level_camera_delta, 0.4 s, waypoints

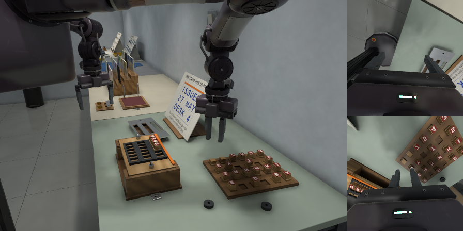R 119 333 689, 0 100 0, 88 0 -48, 28. L -309 312 959, 0 100 0, 82 0 57, 110. Base. Camera 1203, 0 36 93, 100 1 0

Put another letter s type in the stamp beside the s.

R590510500500556499500 L500500500 B500500500
